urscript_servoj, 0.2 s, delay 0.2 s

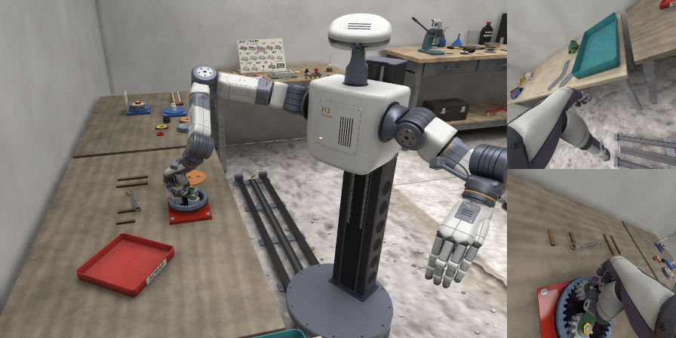R joints 108 50 -126 107 -114 90 -47, 531 -350 62, 0 1 -100, 27 -96 -1, 1, tips 16 34 106, 18 58 108, 7 43 66, -9 41 58, -21 40 53. L joints -16 65 46 122 72 -90 12, 408 472 188, 0 0 -100, -100 0 0, 96, tips 15 12 123, 21 -106 124, 4 -106 125, -13 -107 122, -28 -104 102. Torso joints 609. Base. Camera 1121 652 705, -62 -65 -44, -72 69 -1
servoj([1.8781, 0.8670, -2.1988, 1.8652, -1.9843, 1.5646, -0.8178]) # right
rq_move(251) # right
set_thumb([0.016, 0.034, 0.106]) # right
set_index([0.018, 0.058, 0.108]) # right
set_middle([0.007, 0.043, 0.066]) # right
set_ring([-0.009, 0.041, 0.058]) # right
set_little([-0.021, 0.040, 0.053]) # right
servoj([-0.2737, 1.1261, 0.7973, 2.1269, 1.2589, -1.5690, 0.2163]) # left
rq_move(0) # left
set_thumb([0.015, 0.012, 0.123]) # left
set_index([0.021, -0.106, 0.124]) # left
set_middle([0.004, -0.106, 0.125]) # left
set_ring([-0.013, -0.107, 0.122]) # left
set_little([-0.028, -0.104, 0.102]) # left
set_torso([0.609])
set_base([0.000, 0.000, 0.0000])

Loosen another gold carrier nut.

servoj([1.8605, 0.8954, -2.1772, 1.8942, -2.0427, 1.5505, -0.8680]) # right
rq_move(255) # right
set_thumb([0.018, 0.043, 0.102]) # right
set_index([0.020, 0.048, 0.103]) # right
set_middle([0.007, 0.045, 0.063]) # right
set_ring([-0.010, 0.042, 0.056]) # right
set_little([-0.021, 0.042, 0.051]) # right
servoj([-0.2747, 1.1248, 0.7962, 2.1257, 1.2570, -1.5670, 0.2143]) # left
set_torso([0.610])
